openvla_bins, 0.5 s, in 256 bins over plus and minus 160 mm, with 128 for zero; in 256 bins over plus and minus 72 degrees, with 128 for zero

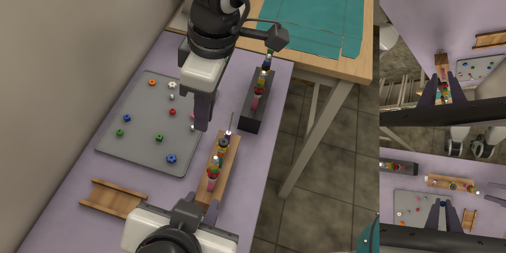R 24 -13 587, -4 60 80, -34 74 -58, 14. L 19 125 527, 22 -9 97, -94 -28 19, 28. Base. Camera 605, 3 -61 -79

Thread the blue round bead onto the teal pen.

156 126 83 128 128 128 1 128 128 128 128 128 128 55 128 128 128
